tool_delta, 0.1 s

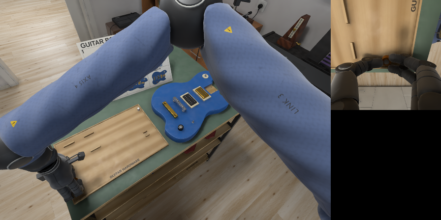R -300 676 158, 0 100 0, 52 0 -86, 12, tips 0 -18 159, 15 16 160, -15 16 160. Base. Camera 699, 4 81 59, 100 -5 0

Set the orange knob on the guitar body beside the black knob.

R499500497500500500488t500504498i500496498m500496498 B500500500
